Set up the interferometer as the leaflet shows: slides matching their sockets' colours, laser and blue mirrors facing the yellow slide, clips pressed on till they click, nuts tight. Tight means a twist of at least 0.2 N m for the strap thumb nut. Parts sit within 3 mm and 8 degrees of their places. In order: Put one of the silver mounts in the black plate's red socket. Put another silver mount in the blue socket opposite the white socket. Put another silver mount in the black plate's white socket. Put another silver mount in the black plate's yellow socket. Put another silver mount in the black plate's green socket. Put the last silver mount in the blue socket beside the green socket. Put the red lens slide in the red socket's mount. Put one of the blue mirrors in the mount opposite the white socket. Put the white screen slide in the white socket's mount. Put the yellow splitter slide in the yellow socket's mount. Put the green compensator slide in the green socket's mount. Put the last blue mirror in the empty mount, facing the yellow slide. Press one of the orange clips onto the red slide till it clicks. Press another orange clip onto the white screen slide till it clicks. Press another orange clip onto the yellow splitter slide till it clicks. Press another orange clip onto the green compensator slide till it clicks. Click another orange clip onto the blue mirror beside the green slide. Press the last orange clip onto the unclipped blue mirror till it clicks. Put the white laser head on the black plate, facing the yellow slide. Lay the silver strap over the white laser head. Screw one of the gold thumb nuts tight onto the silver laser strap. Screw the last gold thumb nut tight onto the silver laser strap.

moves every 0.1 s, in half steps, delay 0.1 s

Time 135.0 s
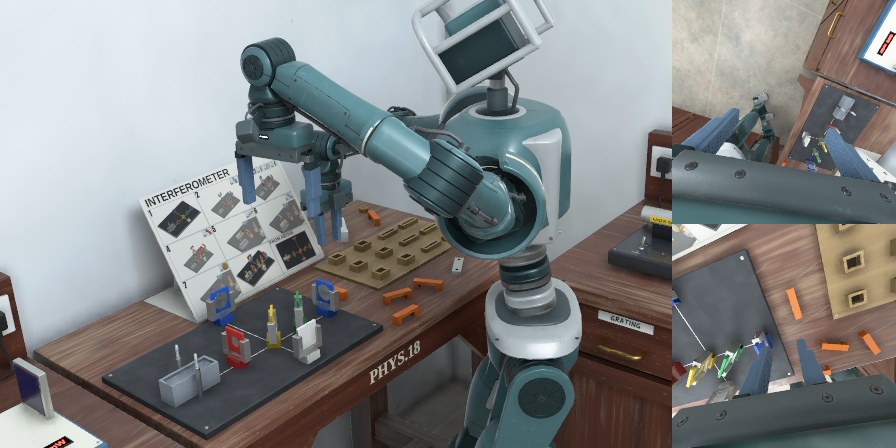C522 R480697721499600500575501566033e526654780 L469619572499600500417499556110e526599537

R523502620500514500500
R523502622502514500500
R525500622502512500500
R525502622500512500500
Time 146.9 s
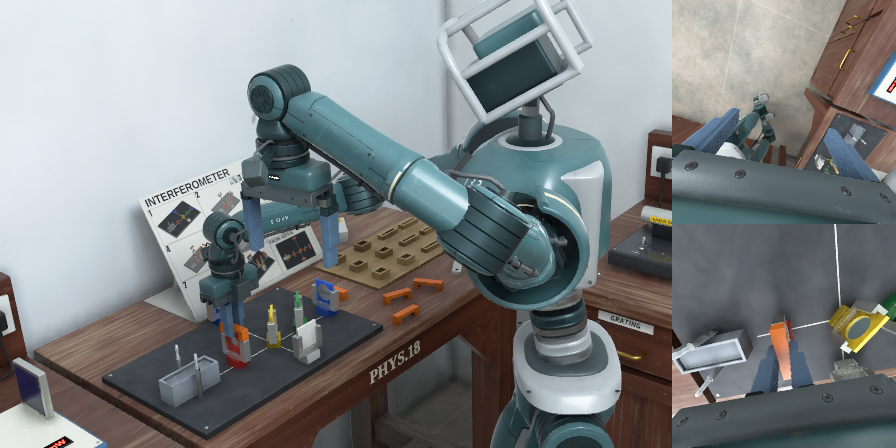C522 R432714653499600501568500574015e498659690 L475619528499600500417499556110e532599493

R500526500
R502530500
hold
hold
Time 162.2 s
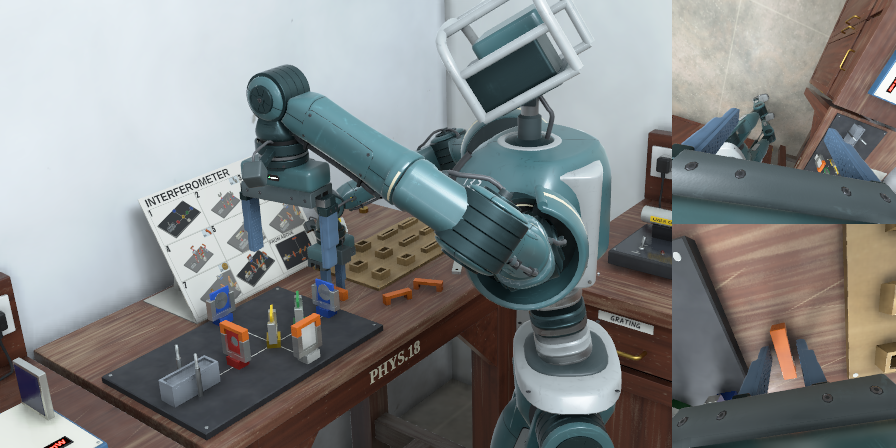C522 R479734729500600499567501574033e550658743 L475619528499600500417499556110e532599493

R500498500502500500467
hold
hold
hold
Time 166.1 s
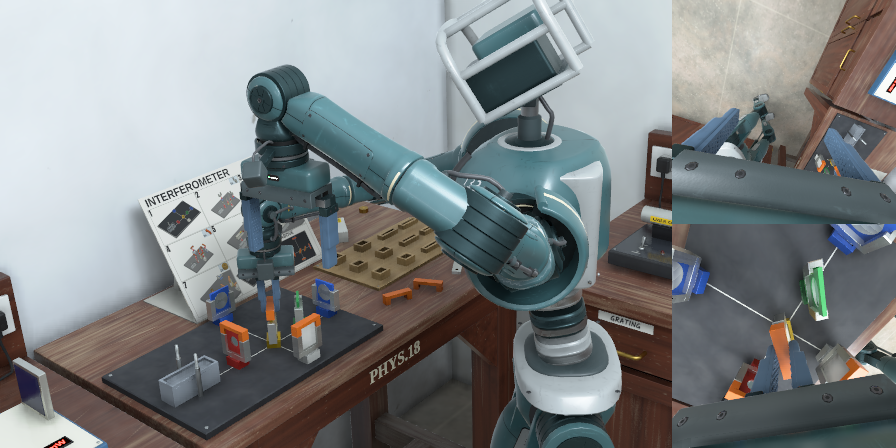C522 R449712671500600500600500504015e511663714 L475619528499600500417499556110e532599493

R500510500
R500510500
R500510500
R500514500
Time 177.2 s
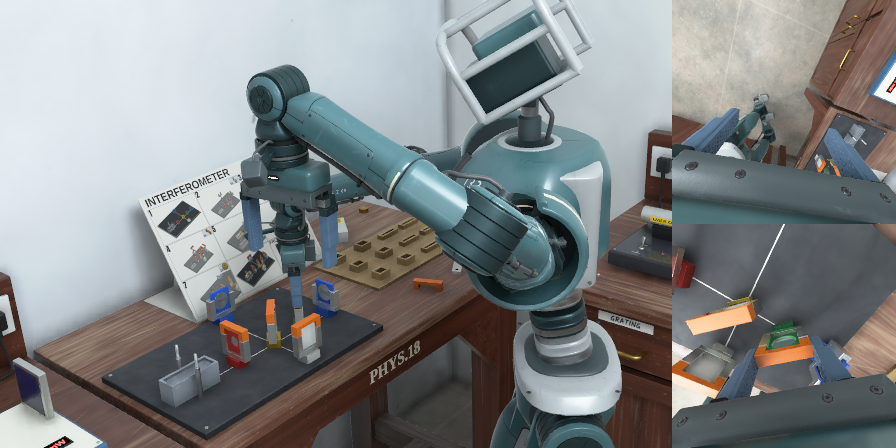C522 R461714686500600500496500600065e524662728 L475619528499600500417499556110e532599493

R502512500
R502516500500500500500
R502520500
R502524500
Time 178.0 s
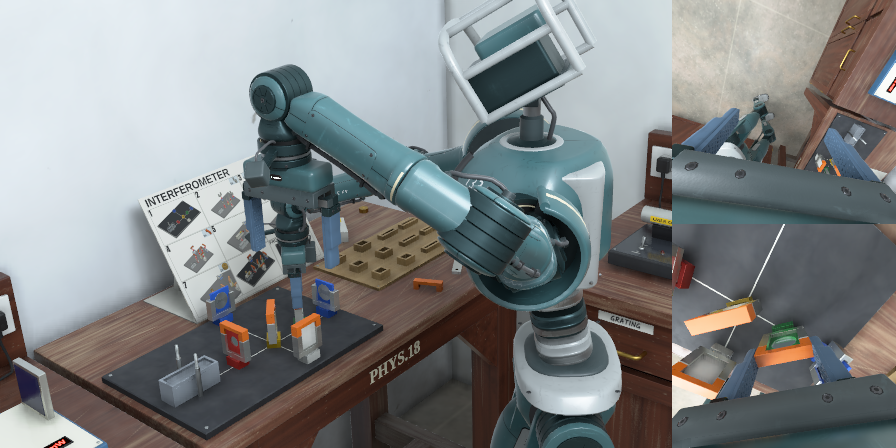C522 R462714686499600500496500600065e524663728 L476619527499600500417499556110e532599493

hold
hold
hold
R498502500500500500500
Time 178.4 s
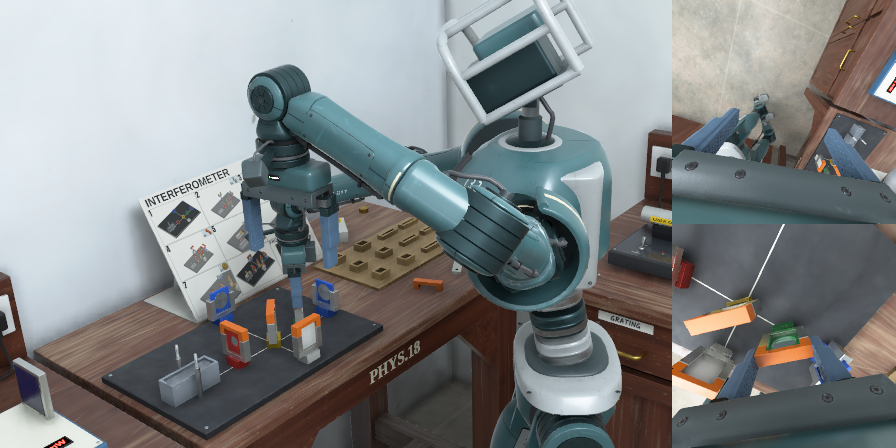C522 R462714686500600500496500600065e524663728 L475619528499600500417499556110e532599493

R500500500
hold
hold
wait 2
R498500500500500500518
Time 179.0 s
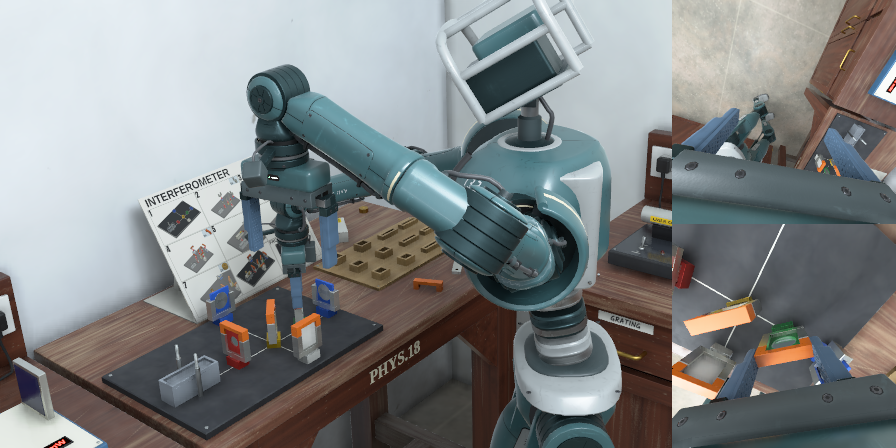C522 R462714686500600500496500600065e524663728 L475619528499600500417499556110e532599493

hold
R500500500
hold
hold
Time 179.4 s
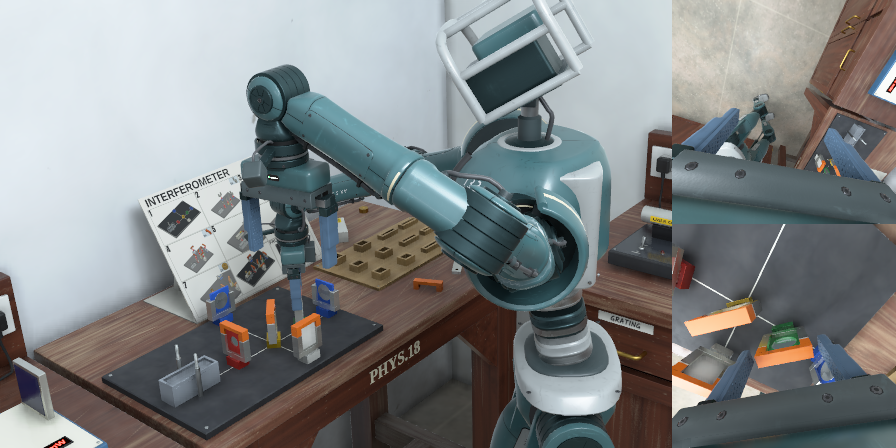C522 R461714686500600500496500600083e524663728 L475619528499600500417499556110e532599493

hold
R502470502
R508438505500502500500
R525418516500508500500
R546416530500512500500
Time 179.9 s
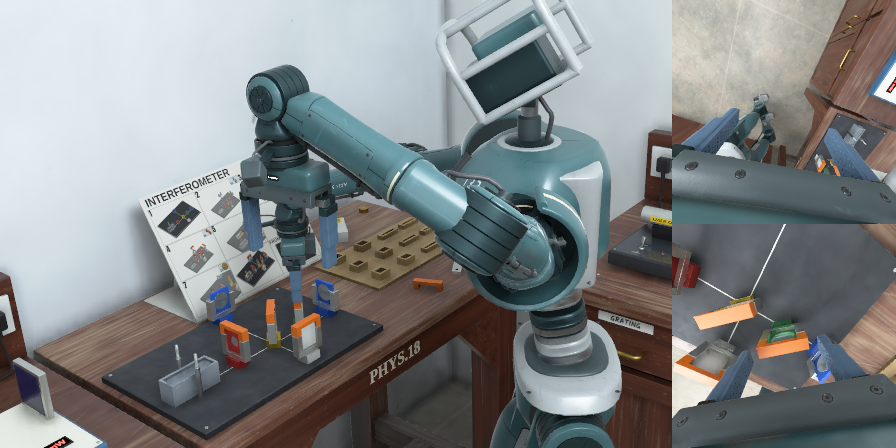C522 R462708687499600500497500600083e524660729 L475619528499600500417499556110e532599493

R569440547500512500500
R586470557500512498500
R596492563500512498500
R597502565500512498500
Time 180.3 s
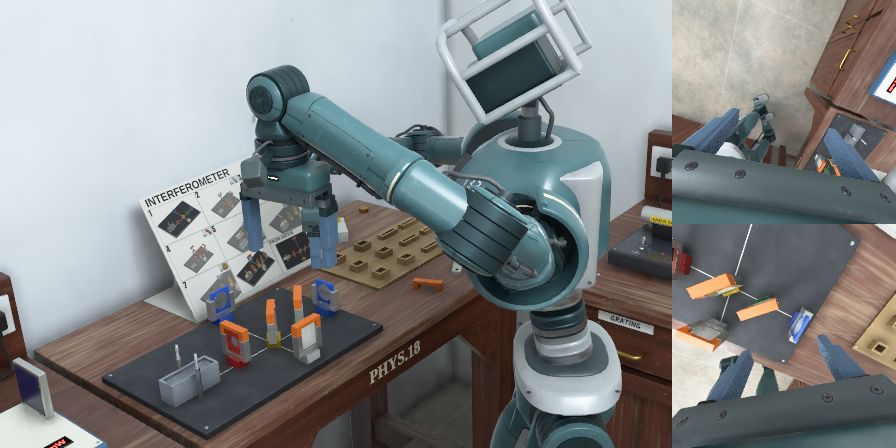C522 R476695695499600500506500600083e537654739 L475619528499600500417499556110e532599493

R598510563500512498500
R598516563500514500500
R596526561498512500500
R594534561498512498500
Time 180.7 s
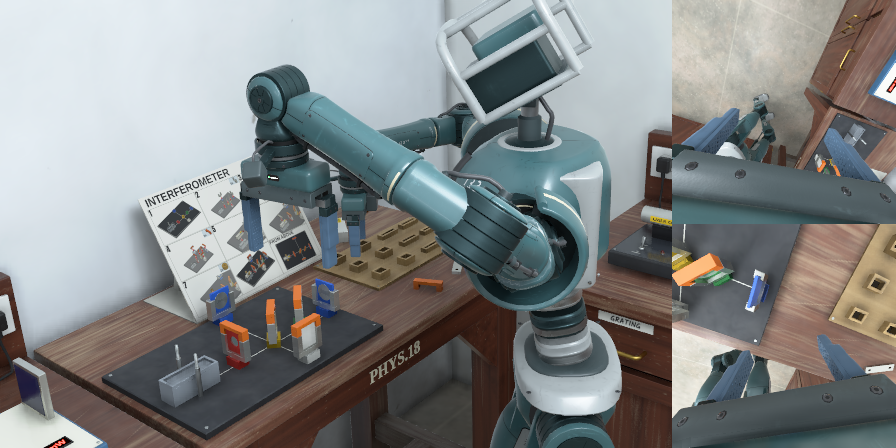C522 R497697709499600501515500599083e563644747 L475619528499600500417499556110e532599493

R588546559500512498500
R582556554500512500500
R578564550500512500500e559448482
R573568548500512498500e545464487
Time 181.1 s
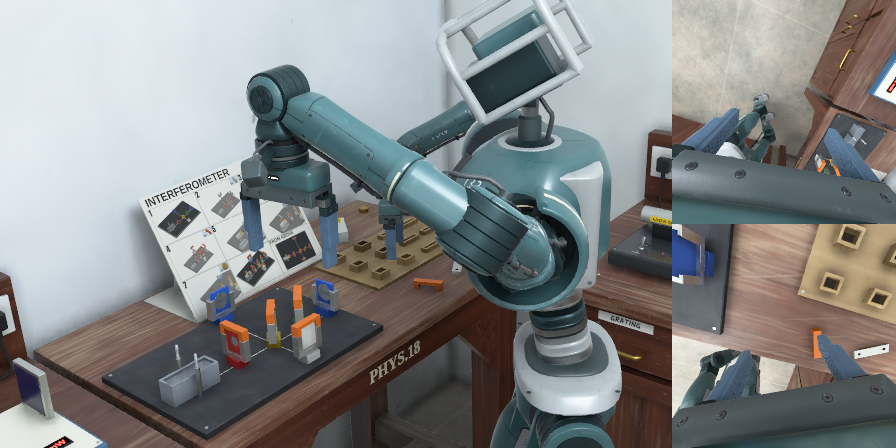C522 R517707721499600500524500597083e584628746 L475619528499600500417499556110e532599493

R561568541500512500500
R546564532500510500500
R533556521500508500500
R519544511
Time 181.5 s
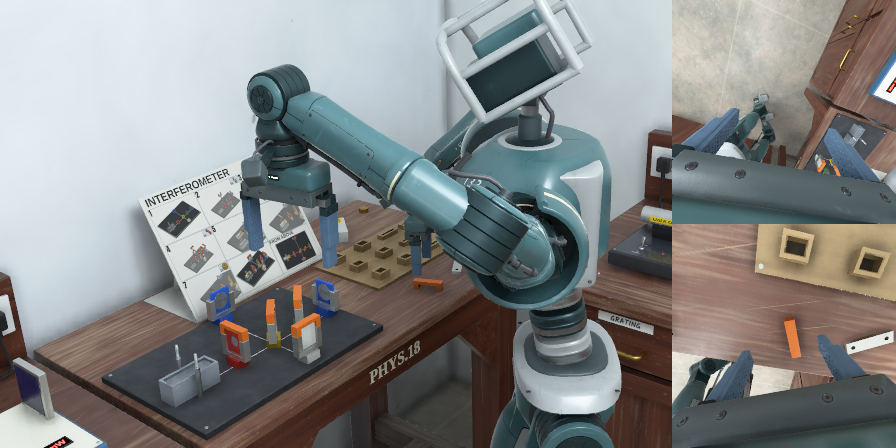C522 R531722730499600500533500595083e590622744 L475619528499600500417499556110e532599493

R510524505
hold
hold
R498500500
hold
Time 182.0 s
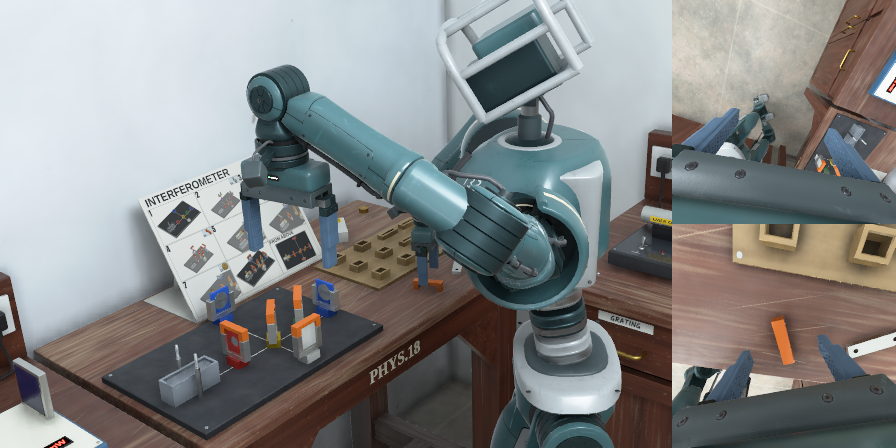C522 R533728731499600500534500594083e589623744 L475619528499600500417499556110e532599493

R498510500500502500460
R498524500502500500460
R500532502502500498460
R500532502500500498462
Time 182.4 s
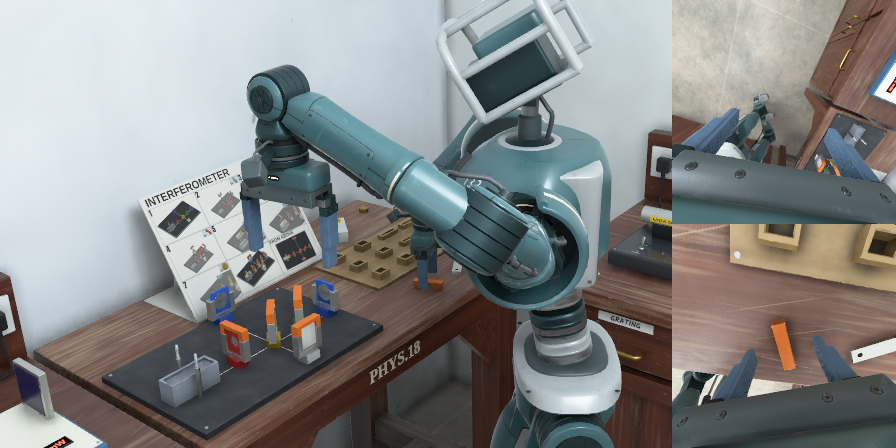C522 R533731731499600501534500594067e587625745 L475619528499600500417499556110e532599493

R498522500
hold
hold
hold
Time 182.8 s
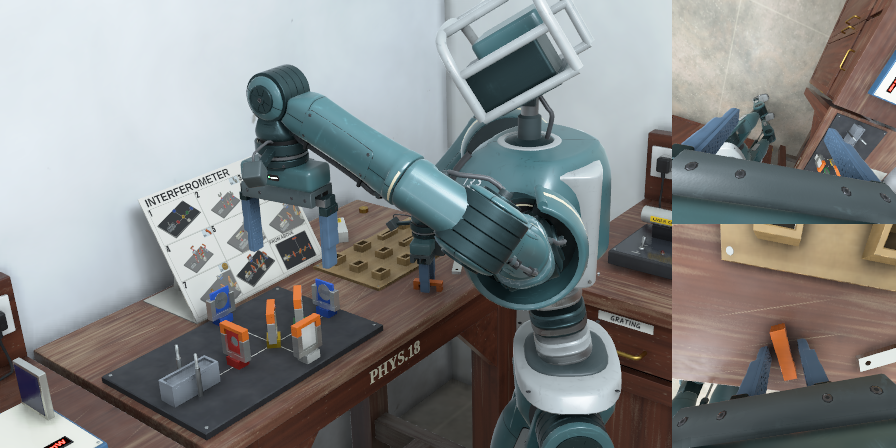C522 R533735731500600500535500594033e585628746 L475619528499600500417499556110e532599493

hold
hold
hold
R500500500500500500467
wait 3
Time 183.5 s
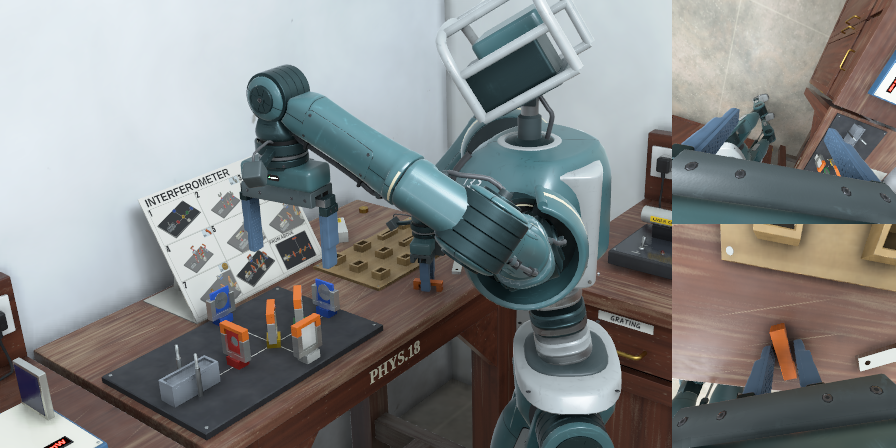C522 R533735731500600501535500594022e585628746 L475619528499600500417499556110e532599493

hold
hold
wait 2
R488468495500504500500
R473434486500508500500
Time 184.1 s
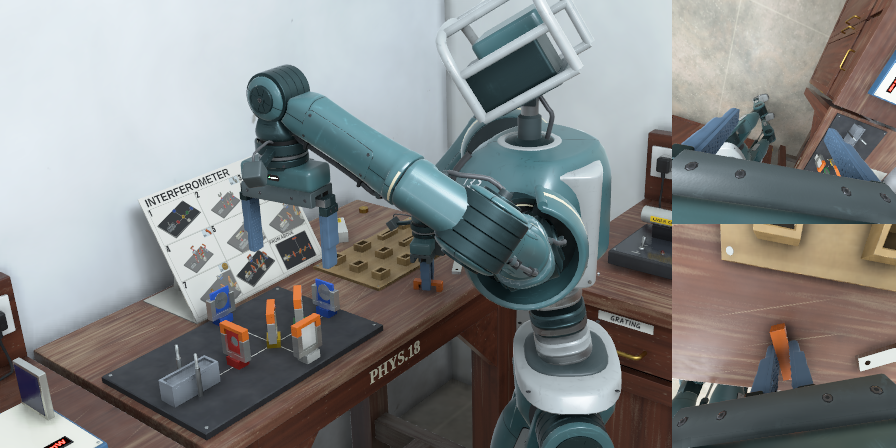C522 R533735731500600501535500594015e585628746 L475619528499600500417499556110e532599493

R454414474500512500500
R436412465500516500500
R421418456500518500500
R411428451500518500500
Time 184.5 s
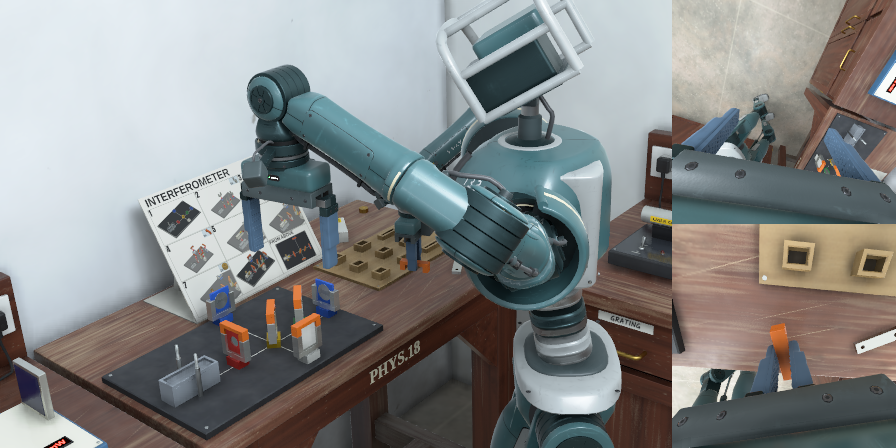C522 R523718727500600501543500590015e586626745 L475619528499600500417499556110e532599493

R402440446500518500500
R396454444500518500500
R392472442500518500500
R392488442500518500500
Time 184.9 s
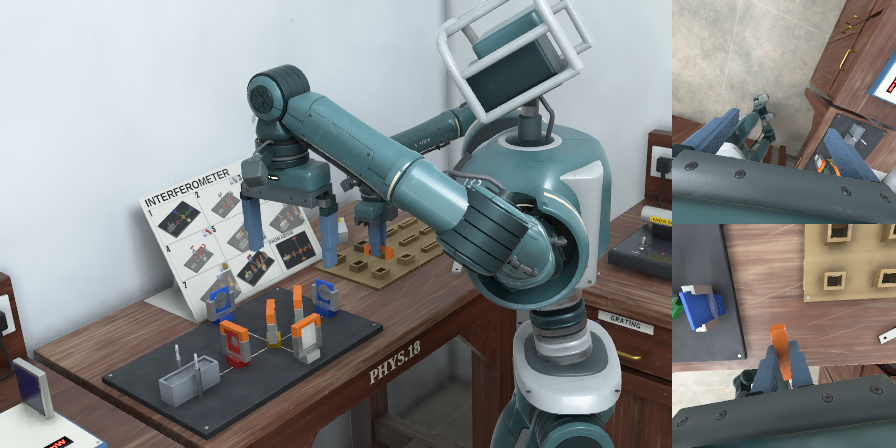C522 R503704716500600501555500584015e570640748 L475619528499600500417499556110e532599493

R402506444500518502500
R415520452500516502500e408542467
R436528465500510502500
R458526477500508502500
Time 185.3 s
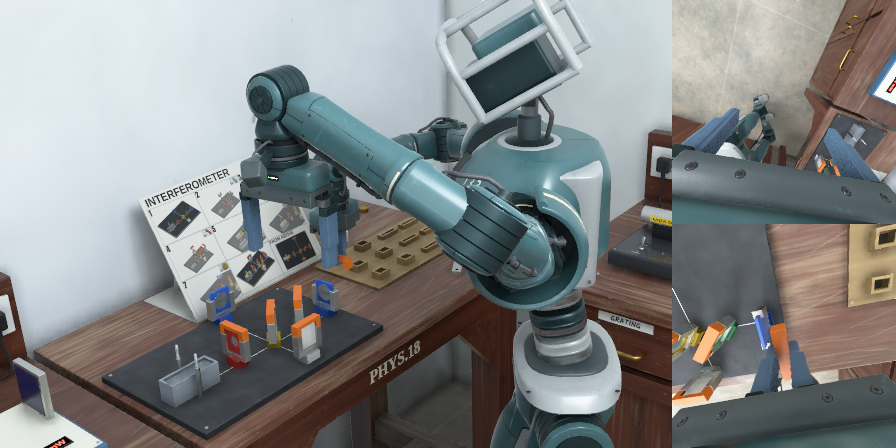C522 R481705704500600500565500576015e546653742 L475619528499600500417499556110e532599493

R479518488
hold
hold
hold
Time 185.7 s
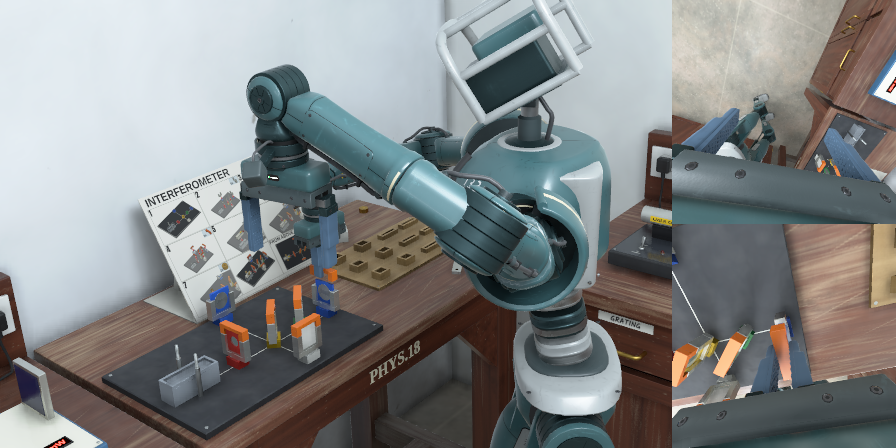C522 R475708701500600500568500574015e540656740 L475619528499600500417499556110e532599493

R500502500
R502508500
R502510500
R500510500
R500512500
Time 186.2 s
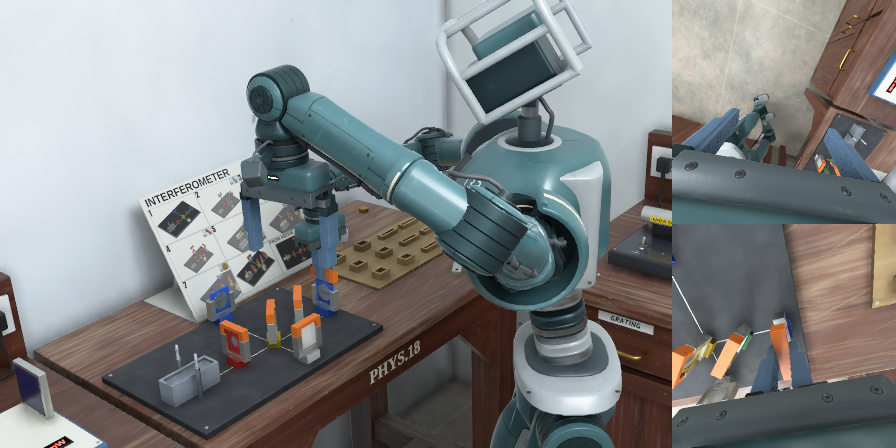C522 R475710701499600500568500574015e541656740 L475619528499600500417499556110e532599493

R500512500
R500510500
R500512500
R500512500
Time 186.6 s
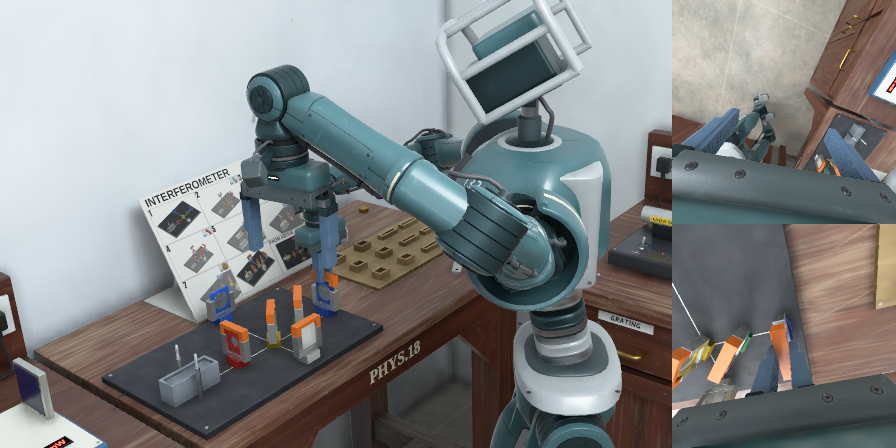C522 R475712701499600500568500574015e541657740 L475619528499600500417499556110e532599493

R500510500
R500508500
R500510500
R500510500
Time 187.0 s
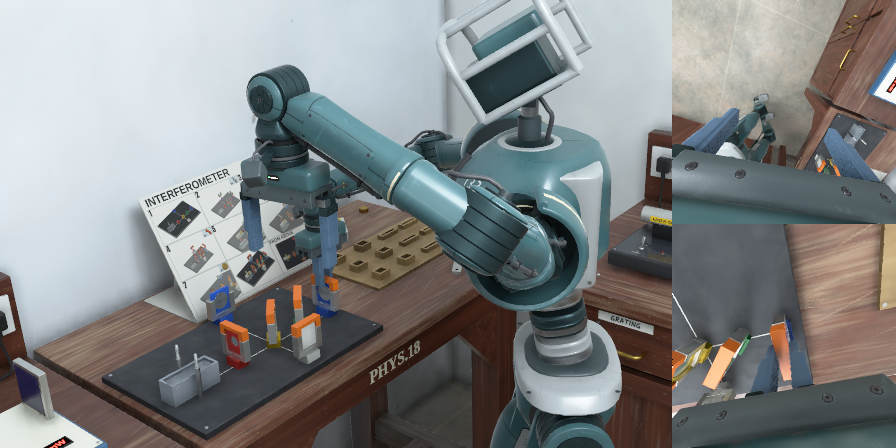C522 R475714701499600500568500574015e541658739 L475619528499600500417499556110e532599493

R502514500
R502518500
R502522500
R502526500
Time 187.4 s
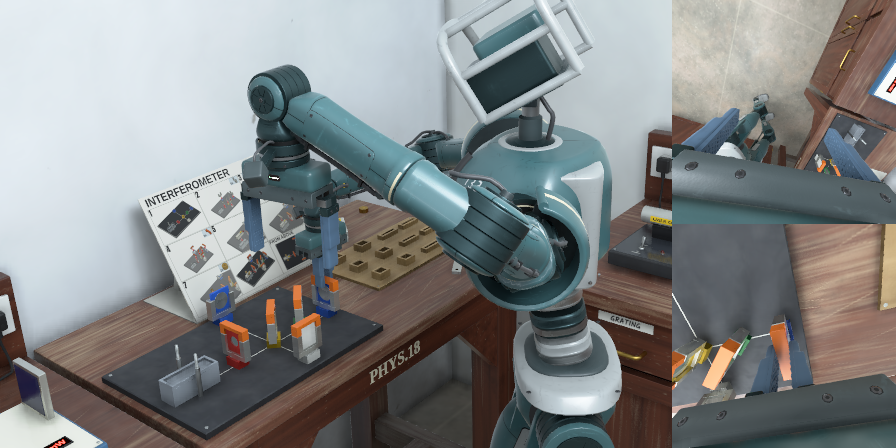C522 R475714701499600500568500574015e541658739 L475619527499600500417499556110e532599493

R502528500
R502528500
R498502502
R500502500
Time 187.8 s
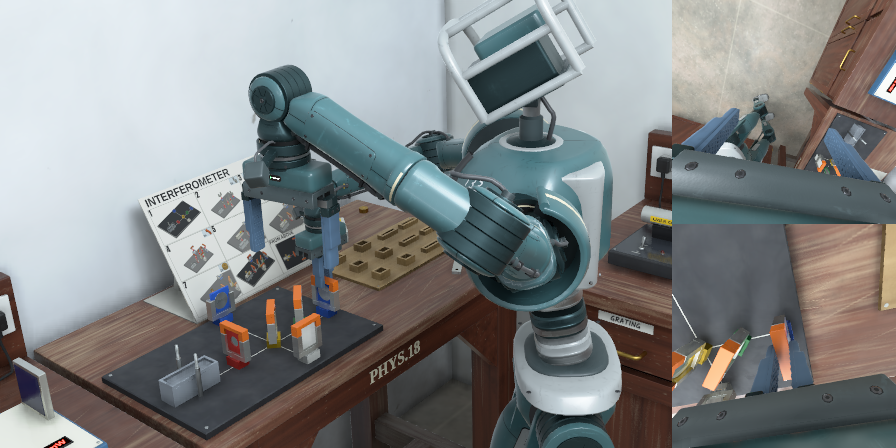C522 R475714701499600500568501573015e541658739 L475619527499600500417499556110e532599493

hold
hold
hold
hold
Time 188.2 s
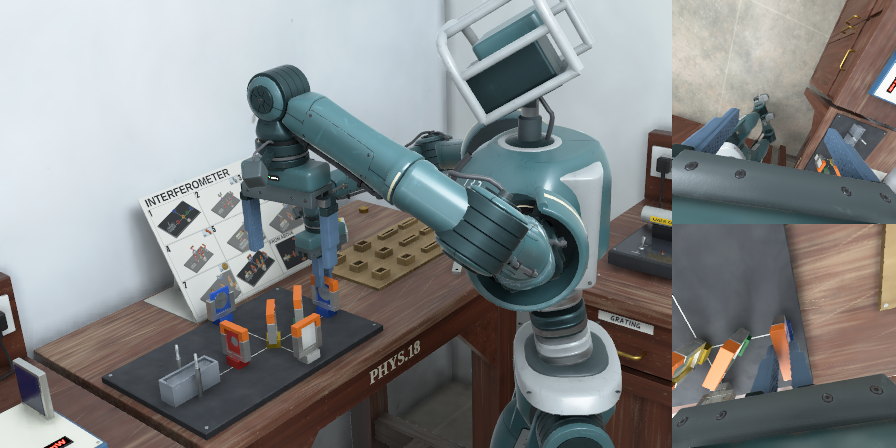C522 R475714701499600500568500574015e541658739 L475619528499600500417499556110e532599493

R500502500500500500518
R502502500
hold
hold
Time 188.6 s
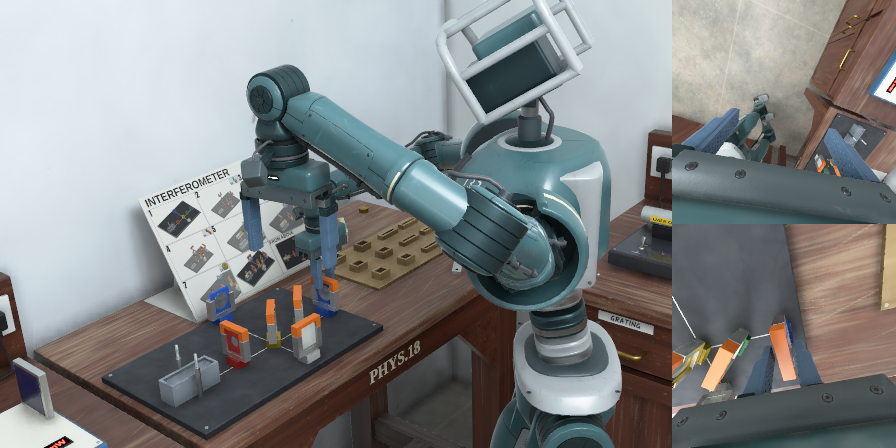C522 R475715701499600500568500574031e541658739 L475619528499600500417499556110e532599493

hold
hold
R502466502
R508432507
R524414522
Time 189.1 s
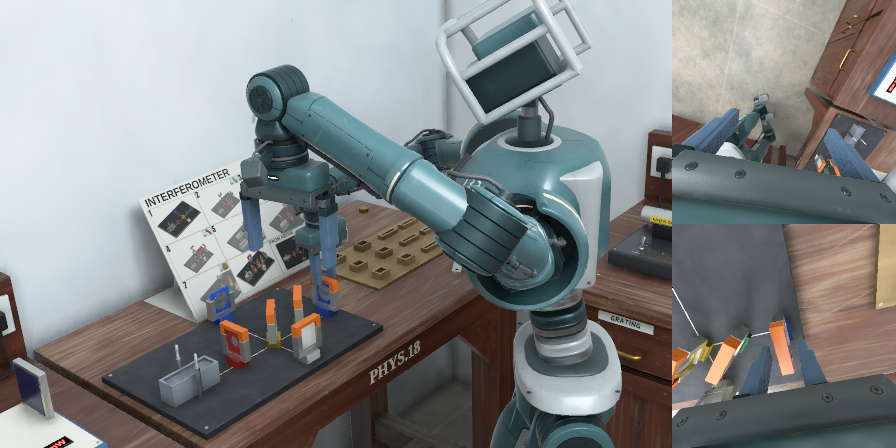C522 R476710702499600500568500574033e541657740 L475619528499600500417499556110e532599493

R545416540
R566442557
R583472570
R590492577498498498500
